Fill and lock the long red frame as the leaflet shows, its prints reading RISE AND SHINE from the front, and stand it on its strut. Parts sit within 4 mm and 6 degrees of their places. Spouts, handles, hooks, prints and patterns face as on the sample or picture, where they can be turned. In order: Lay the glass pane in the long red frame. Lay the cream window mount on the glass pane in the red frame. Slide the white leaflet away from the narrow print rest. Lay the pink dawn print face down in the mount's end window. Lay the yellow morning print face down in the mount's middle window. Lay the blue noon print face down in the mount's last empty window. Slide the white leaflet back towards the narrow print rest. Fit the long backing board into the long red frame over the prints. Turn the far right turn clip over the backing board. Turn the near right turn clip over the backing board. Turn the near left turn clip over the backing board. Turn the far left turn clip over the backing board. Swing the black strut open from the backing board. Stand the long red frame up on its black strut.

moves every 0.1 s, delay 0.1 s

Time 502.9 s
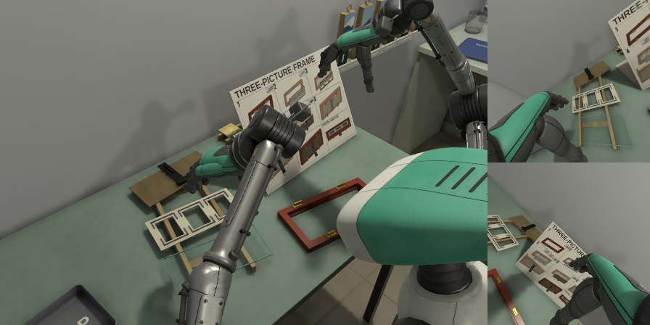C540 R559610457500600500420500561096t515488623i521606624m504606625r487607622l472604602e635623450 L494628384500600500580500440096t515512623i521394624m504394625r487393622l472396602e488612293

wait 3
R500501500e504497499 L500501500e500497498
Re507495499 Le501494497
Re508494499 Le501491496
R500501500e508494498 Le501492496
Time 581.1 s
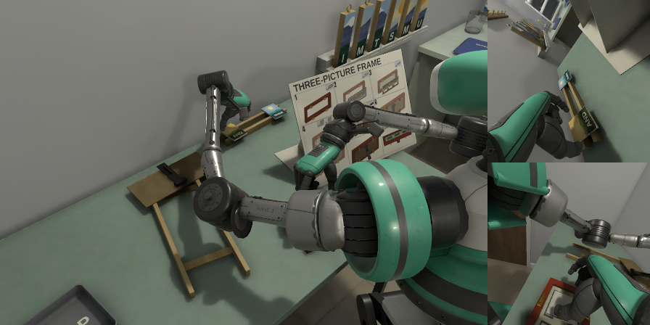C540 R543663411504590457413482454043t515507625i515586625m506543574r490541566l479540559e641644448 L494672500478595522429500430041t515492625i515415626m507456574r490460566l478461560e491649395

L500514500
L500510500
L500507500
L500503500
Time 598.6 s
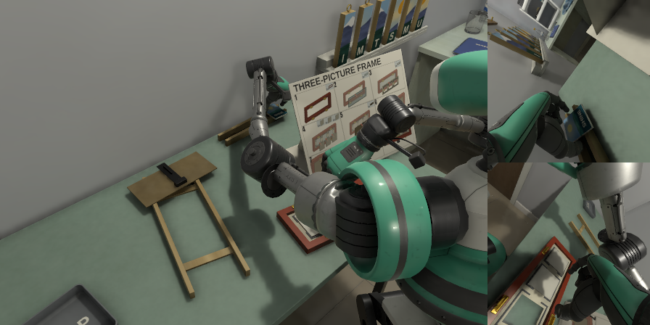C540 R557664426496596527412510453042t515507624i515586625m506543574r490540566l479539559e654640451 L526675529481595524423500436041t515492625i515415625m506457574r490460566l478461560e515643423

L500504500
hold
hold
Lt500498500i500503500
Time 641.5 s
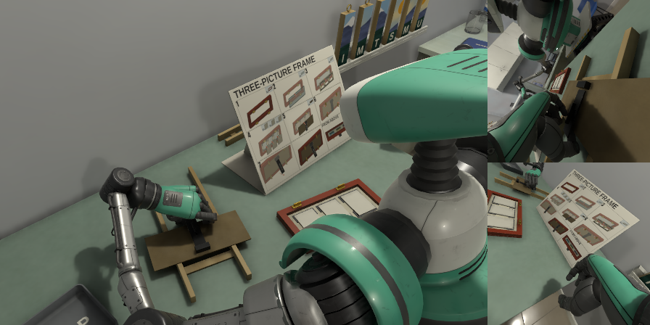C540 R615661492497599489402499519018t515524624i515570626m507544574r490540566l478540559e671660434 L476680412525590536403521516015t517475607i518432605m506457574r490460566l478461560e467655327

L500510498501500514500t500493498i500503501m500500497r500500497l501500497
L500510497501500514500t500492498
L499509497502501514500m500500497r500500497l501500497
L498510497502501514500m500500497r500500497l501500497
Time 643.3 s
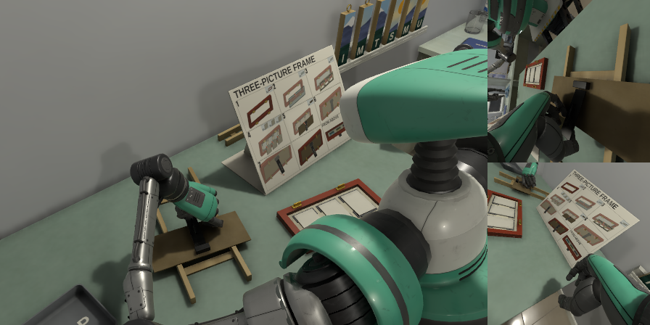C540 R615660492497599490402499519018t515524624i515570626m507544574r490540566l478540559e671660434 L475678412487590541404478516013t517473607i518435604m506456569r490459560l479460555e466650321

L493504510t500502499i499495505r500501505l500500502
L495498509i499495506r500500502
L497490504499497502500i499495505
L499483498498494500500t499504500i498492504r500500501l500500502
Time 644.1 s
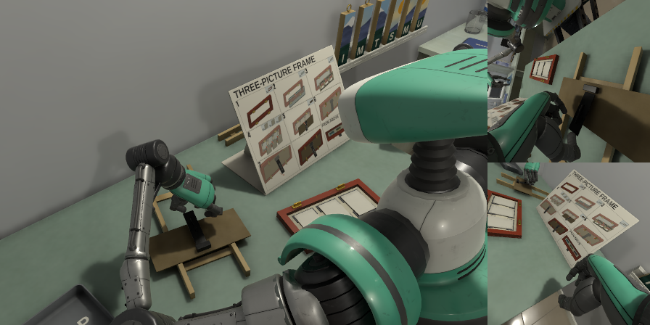C540 R615660492497599490402499519018t515524624i515570626m507544574r490540566l478540559e671660435 L474671410485595527401485498025t517480606i516425609m506456574r490460566l478460559e465648322

L503497480486477490500
L502497481487478490500
L502498485490483492500
L501499490493489495500
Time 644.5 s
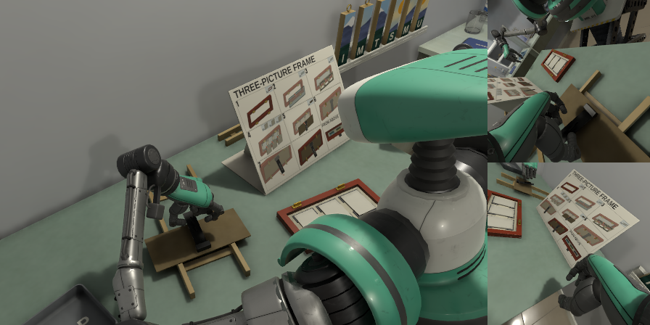C540 R615660492497599490402499519018t515524624i515570626m507544574r490540566l478540559e671660434 L475670401494600504405495468024t517480606i517426607m506456574r490460566l479461560e465646316

L500499495496494497500
hold
hold
L501507502501497499500
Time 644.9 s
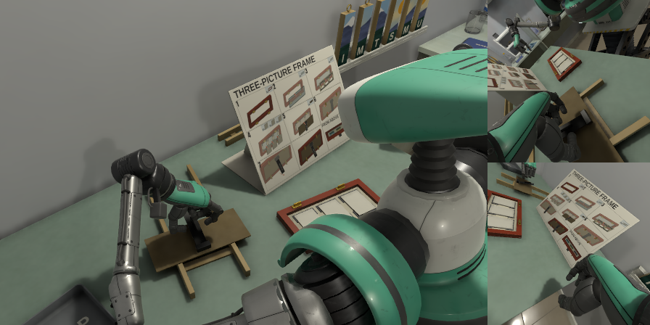C540 R615660492497599490402500519018t515524624i515570626m507544574r490540566l478540559e671660434 L475669398498600498408497461024t517480606i517426607m506456574r490460566l479461560e465645315

L502513504502495498500
L502514504501495499500
L501513502501497499500
L500511501
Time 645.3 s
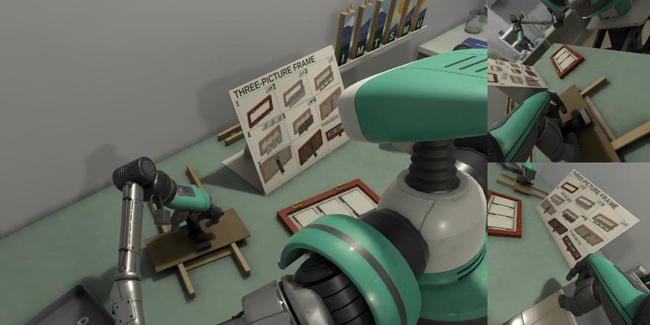C540 R615660492497599490402500519018t515524624i515570626m507544574r490540566l478540559e671660434 L476674400499600500411499455024t517480606i517426607m506456574r490460566l479461560e466647313

L500508500e500498497
L500504500
hold
hold
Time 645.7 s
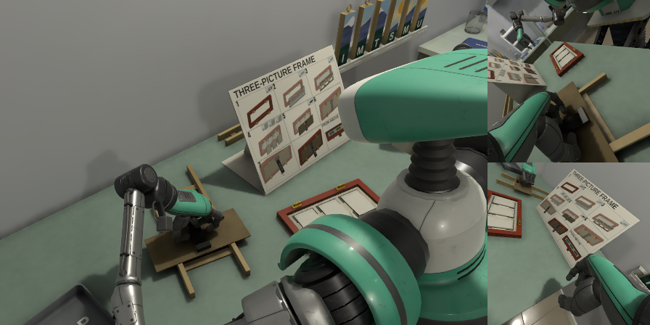C540 R615660492497599490402500519018t515524624i515570626m507544574r490540566l478540559e671660434 L476677400500600500411500455024t517480606i517426607m506456574r490460566l479461560e466646312

Lt500498500i500502500
Lt501493500i501508500
Lt501489500i501512500
Lt501490500i501511500
Lt500493500i500505500
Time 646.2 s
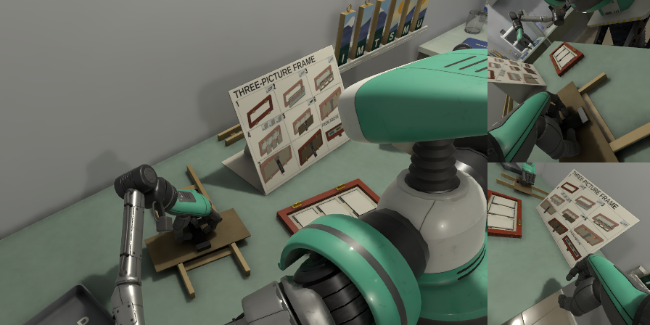C540 R615660492497599490402500519018t515524624i515570626m507544574r490540566l478540559e671660434 L476677400500600500411500455011t517472607i518436608m506456574r490460566l479461560e466646312

Lt499505499i500500499
Lt500503498i501503498m500500499r500500498l500499498
Lm500500497r500500497l501500497
Lt500498499i500504499
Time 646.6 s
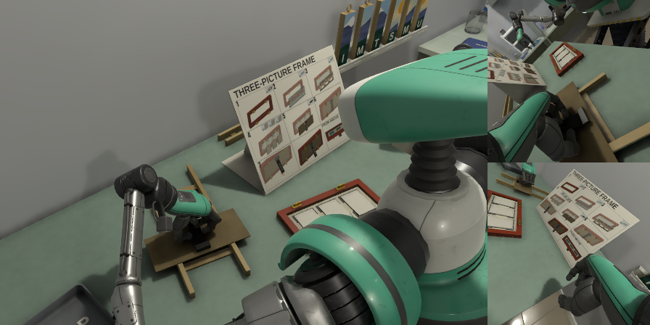C540 R615661492497599489402500519018t515524624i515570626m507544574r490540566l478540559e671660434 L476677400500600500411500455013t517475606i518438607m506456573r490460565l479461558e466646312

Lm500500497r500500497l500500497
Lt500497500i500504500m500500497r500500497
Lt500496499i501505498m500500497r500500497l500499498
Lt500496499i501506498m500500497r500500497l501499498
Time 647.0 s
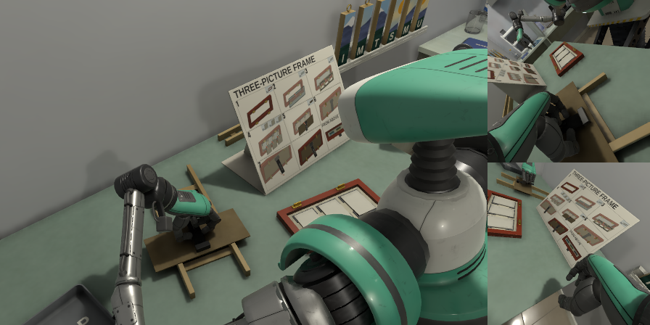C540 R615660492497599490402500519018t515524624i515570626m507544574r490540566l478540559e671660434 L476677400500600500411500455011t517473606i518437608m507456569r490460561l479460555e466646312

Lt500495498i501507497m500500497l501499498
L501497500m500500497r500499497l500499498
L501492500
L500486500m500499497l500499498
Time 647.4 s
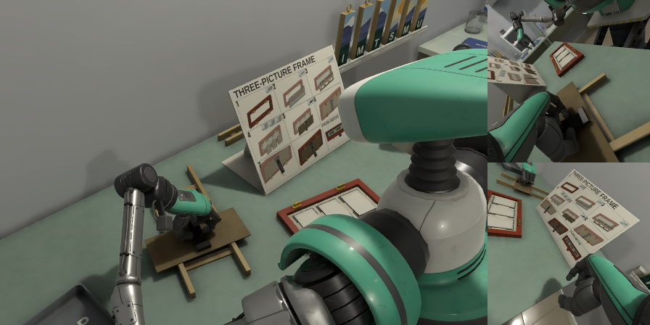C540 R615661492498599489402500519018t515524624i515570626m507544574r490540566l478540559e671660434 L476675400500600500411500455011t517472607i518437608m507456565r490459558l479459553e466646312

L500482500r500499498
L500483500500499500500
L500488500
L500494500r499498499
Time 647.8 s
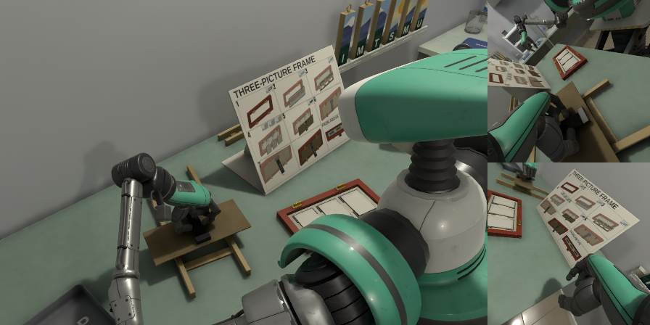C540 R615661492497599490402500519018t515524624i515570626m507544574r490540566l478540559e671660434 L476669400500600500411500454011t517472607i518437608m507455563r490459556l479458551e465645313

hold
hold
R500499500 L500499500
R500496500 L500496500
R500490499501500500500e497494500 L500490500e503496502
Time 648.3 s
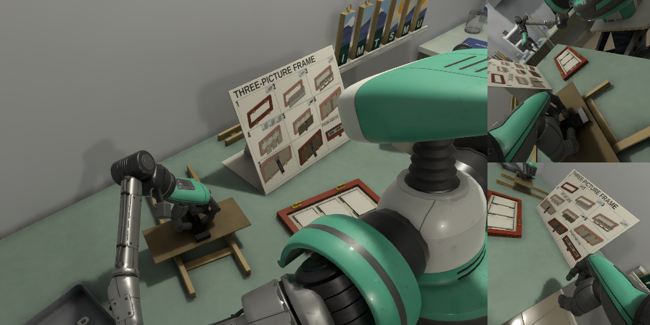C540 R615660492497599489402500519018t515524624i515570626m507544574r490540566l478540559e671659435 L476668400500600500411500454011t517472607i518437608m507455563r490457556l478458551e465644314

R501484499e497488499 L500484499e506491502
R501479499e498481499 L501479499501500501500e507484502
R501478499e499478500 L501477499e506483503
R500473500e500476501 L500472500e506481504
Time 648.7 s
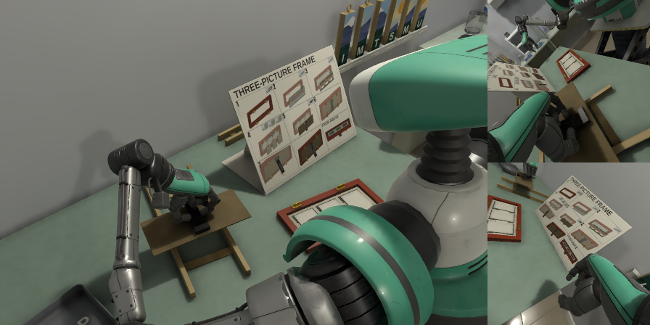C540 R615651492497600490402499519018t515524624i515570626m507544574r490540566l478540559e670652435 L476659400499600501411500454011t517472607i518437608m507455563r490457556l478458551e467638315

R499476500e500477500 L500476500e506481503
R499478500e500477499 L500478500e505480502
R500479500e501478498 L501479500e505480502
R501481500e501479498 L500481500e505481501
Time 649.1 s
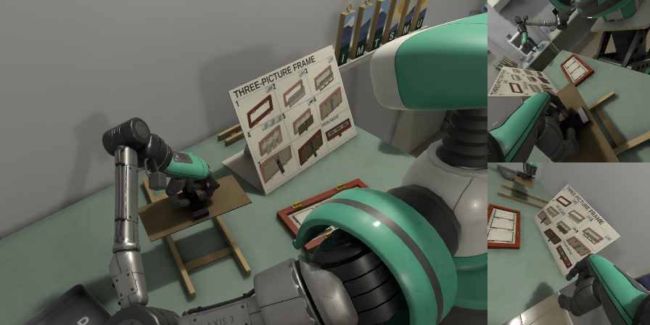C540 R615640492497599490402499519018t515524624i515570626m507544574r490540566l478540559e670642435 L476648400499600501411500454011t517472607i518437608m507455563r490457556l478458551e470630316

R500481500e501479498 L500481500e505482502
R500481500e501479498 L500481500e505481502
R500480500e501479498 L500480500e505480501
R500480500e500479499 L500480500e505481502
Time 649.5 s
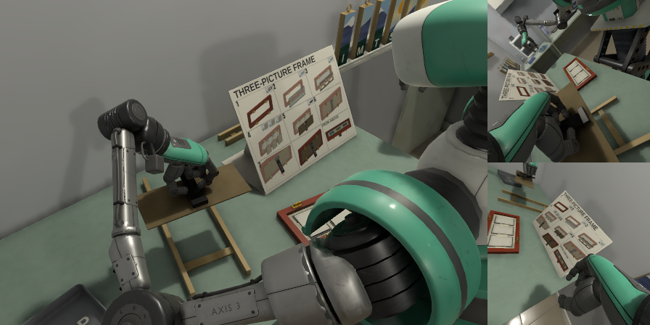C540 R615632492498599490402499519018t515524624i515570626m507544574r490540566l478540559e670632434 L476640400499600501411500454011t517472607i518437608m507455563r490457556l478458551e472621317

R500479500e500478499 L500479500e505481502
R499480500e501478499 L500480500e505480502
R500481500e501479498 L500481500e504480501
R500481500e500479499 L500481499e504481502
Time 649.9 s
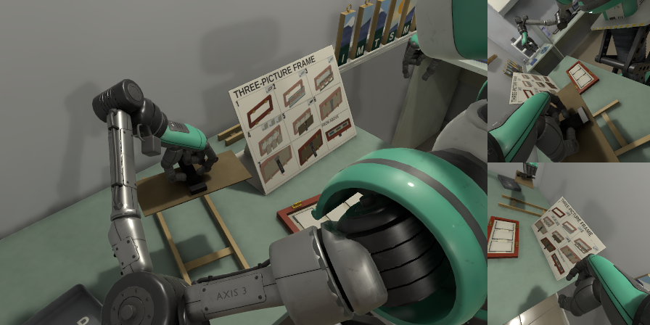C540 R615623492498600490402499519018t515524624i515570626m507544574r490540566l478540559e671622434 L476631400499600501411500454011t517472607i518437608m507455563r490457556l478458551e474613318

R500480500e500479499 L500480500e504481502
R500480500e500479499 L500480500e504481503
R500481500e499479499 L500481500e504482503
R500483500e499480499 L500483500e504482502
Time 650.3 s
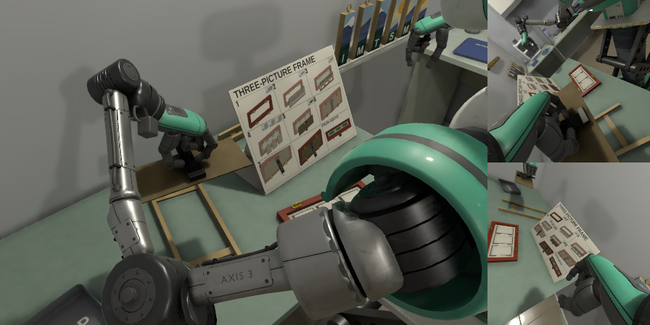C540 R615614492497600490402499519018t515524624i515570626m507544574r490540566l478540559e671613434 L476622400499600501411500454011t517472607i518437608m507455563r490457556l478458551e476605318

R499487500e499482497 L500487500499500500500e505483502
R499492500e499488498 L500492500e504490502
Re499495500 Le502497502
hold
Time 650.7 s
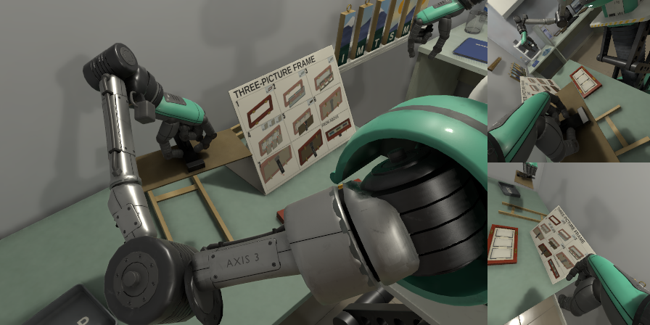C540 R615611492498599490402500519018t515524624i515570626m507544574r490540566l478540559e670608433 L476619400499600500411499454011t517472607i518437608m507455563r490457556l478458551e478600319

hold
R500498500500500500500
Lt499497497i502508496
hold
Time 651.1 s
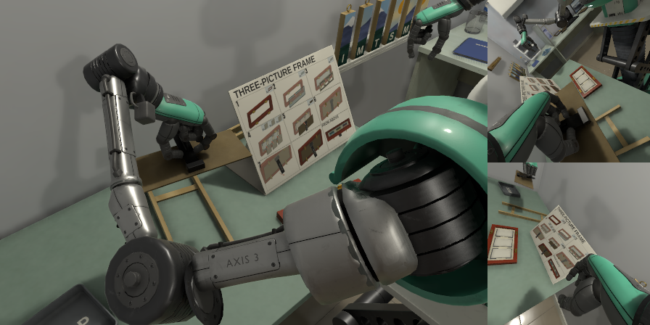C540 R615611492498599490402500519018t515524624i515570626m507544574r490540566l478540559e670608433 L476619400499600500411499454011t517472607i518437608m507455563r490457556l478458551e477600319

B496496503
B489489509
B482482516
B477476522
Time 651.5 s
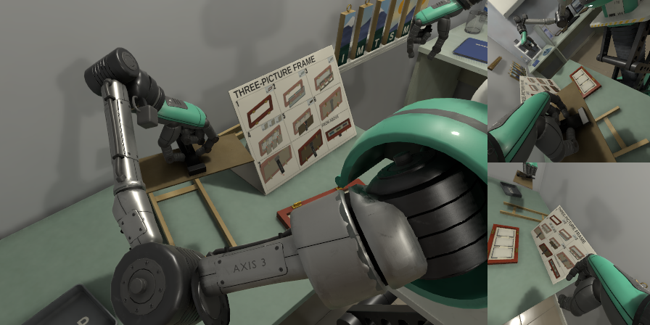C540 R616611493498599490401500517018t515524624i515570626m507544574r490540566l478540559e674608434 L479620397500600500412500452011t517472607i518437608m507455563r490457556l478458551e484600316

B473471525
B470468527
B470468528
B471470527
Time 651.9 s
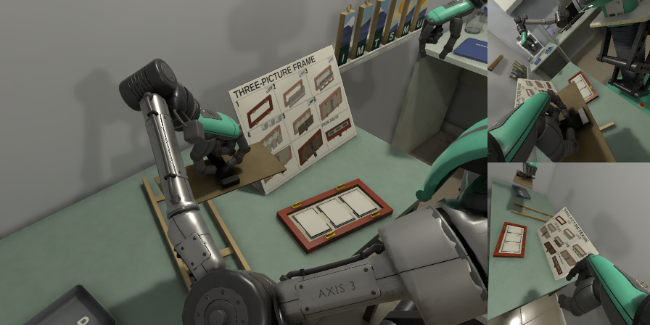C540 R624611494499599490400500509018t515524624i515570626m507544574r490540566l478540559e685608440 L496619387499600500417499445011t517472607i518437608m507455563r490457556l478458551e506600307

B474474524
B479479519
B486485513
L497501500500500499500 B493492507
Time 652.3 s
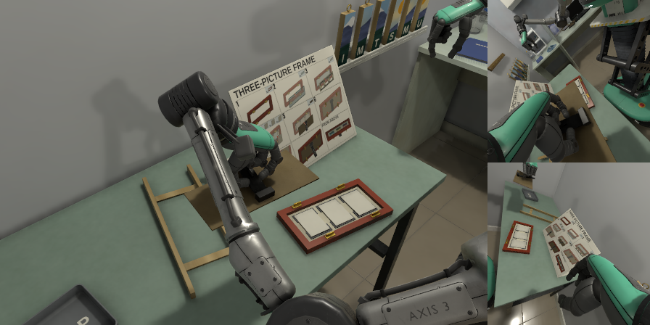C540 R629611494499599490400499503018t515524624i515570626m507544574r490540566l478540559e693608445 L508618380499600500420499440011t517472607i518437608m507455563r490457556l478458551e522600301

hold
L496501500
hold
hold
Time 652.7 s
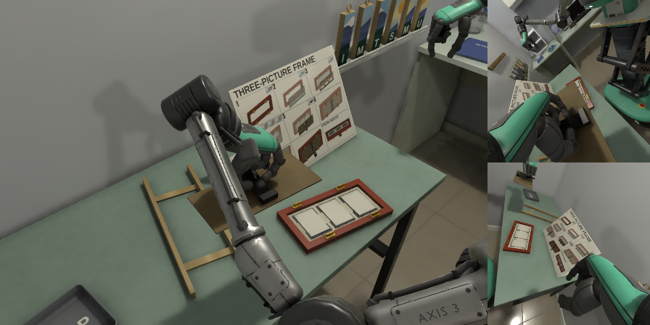C540 R628611495500599490400500503018t515524624i515570626m507544574r490540566l478540559e693608445 L507619380500600500420500439011t517472607i518437608m507455563r490457556l478458551e522600301

hold
hold
hold
hold
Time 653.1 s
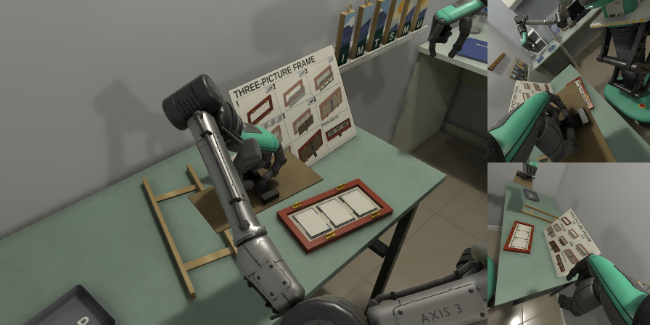C540 R629611495499599490400499503018t515524624i515570626m507544574r490540566l478540559e693608445 L508619380500600500420500440011t517472607i518437608m507455563r490457556l478458551e523600301

hold
hold
Rt500499500i500502500
Rt499491502i499512502
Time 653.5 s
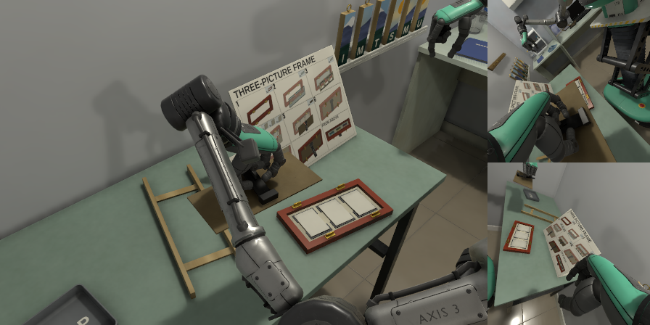C540 R628611495499599490400500503018t515524624i515570626m507544574r490540566l478540559e693608445 L507619380500600500420500440011t517472607i518437608m507455563r490457556l478458551e522600301

Rt500478501i500523501
Rt500472500i500526499
Rt501473497i501523496
hold
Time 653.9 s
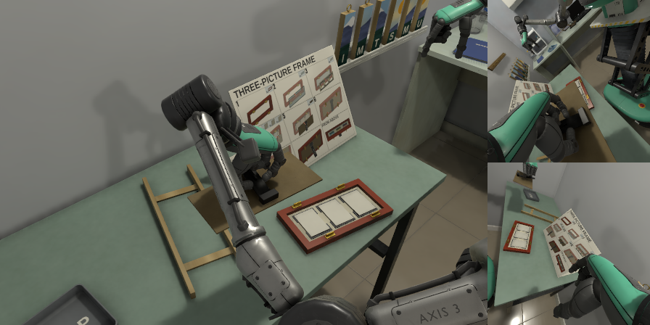C540 R628611495499599490400500503061t515495625i515599625m506544574r490540566l478540559e693608445 L507619380500600500420500440011t517472607i518437608m507455563r490457556l478458551e522600301

hold
hold
Ri500501500
hold
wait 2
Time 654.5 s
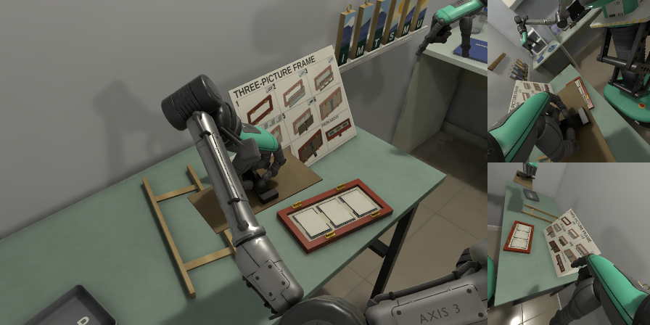C540 R628611495499599490400500503072t515488623i515606624m506544574r490540566l478540559e693608445 L507619380500600500420500440011t517472607i518437608m507455563r490457556l478458551e522600301

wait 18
Rt500504501i500490502 L506505505
Rt500510501i500484501 L513513511499501499500
Rt500512501i500484497 L522522519498501498500
Rt500512499i500488490 L529528525498501498500
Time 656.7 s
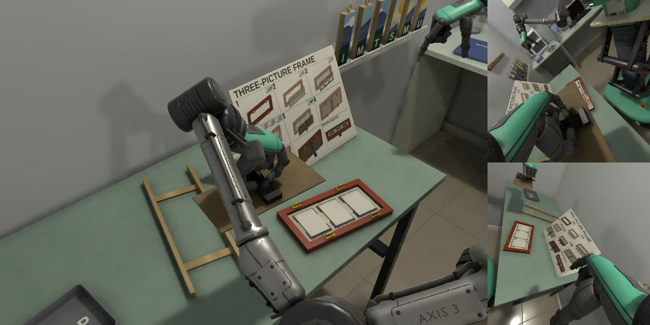C540 R628611494499599490400500503058t516495624i515592625m506544574r490540566l478540559e693608445 L511623383501600499420500440011t517472607i518437608m507455563r490457556l478458551e524603303

Rt500511494i501489483 L533532528498502498500
Rt500512487i501489487 L535533529498502498500
Rt500511484i501490493 L535533529498502498500
Rt500510488i501490498 L535534529498502498500
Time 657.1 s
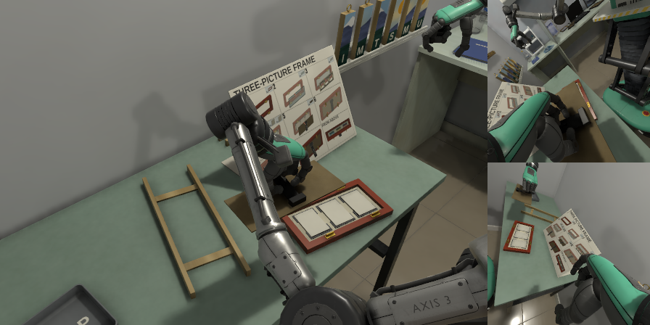C540 R628611495499599490400500503034t516511616i516577608m506544574r490540566l478540559e693608445 L526637395504600495418500442011t517472607i518437608m507455563r490457556l478458551e528611312

Rt501512494i501489500 L535534529498502498500
Rt501510498i501490500 L535533529498502498500t501497498
Rt501511499i500495500 L534533529499502498500
Ri501496500 L534533529499502498500
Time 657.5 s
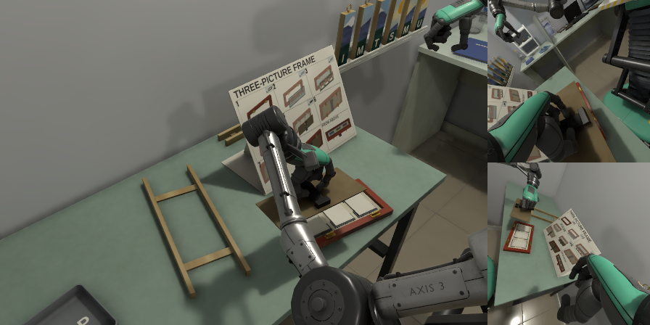C540 R628611495499599490400500503015t517524607i518564608m506544574r490540566l478540559e693608445 L542652408507599491416501445011t517472607i519437608m507455563r490457556l478458551e534616323

Ri500498500 L534533528498502498500
Rt500497500i500498499 L532531527498501498500
Rt500498499i500496498m500500498r500501498l501500499 L524523521499501498500
Rt500502500i500499500m499500500r500501500l500499500 L516515513
